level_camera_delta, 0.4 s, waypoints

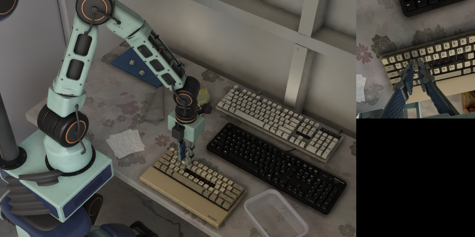R 26 1268 1087, -1 100 1, 80 1 -60, 12. Base. Camera 1332, 0 71 70, 100 0 0

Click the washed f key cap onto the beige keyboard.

R507507479499500500488 B500500500
